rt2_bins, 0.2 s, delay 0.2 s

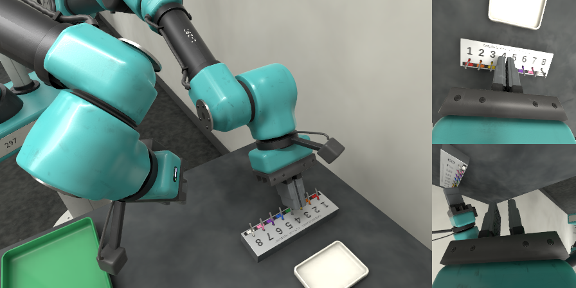R 758 -152 133, -1 53 -85, -90 -37 -22, 17. L 899 -15 59, 45 -23 -86, -45 -89 0, 2. Camera 995 -351 467, -46 62 -64, 83 56 -6

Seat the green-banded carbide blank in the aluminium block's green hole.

0 128 128 128 128 128 128 209 129 128 126 128 128 128 255
